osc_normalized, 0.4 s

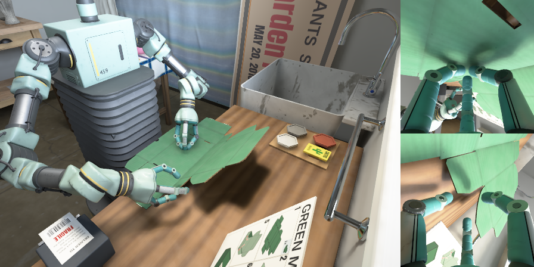R 609 -189 835, 38 76 -53, 19 50 85, 55, tips 0 -36 147, 31 18 147, -31 18 147. L 468 8 790, 36 -55 -75, 48 80 -36, 9, tips 0 12 145, 11 -6 146, -12 -7 147. Base. Camera 931 -494 1362, -49 63 -60, 79 61 0

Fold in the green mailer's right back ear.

[-0.004, 0.007, -0.007, -0.005, 0.007, 0.003, 0.22, 0.000, 0.000, 0.000, 0.000, 0.000, 0.000, 0.000, 0.000, 0.000, 0.000, 0.000, 0.000, 0.000, 0.000, 0.000, 0.42, 0.000, 0.000, 0.000, 0.007, -0.008, 0.007, 0.000, 0.000, 0.000, 0.000, 0.000, 0.000]
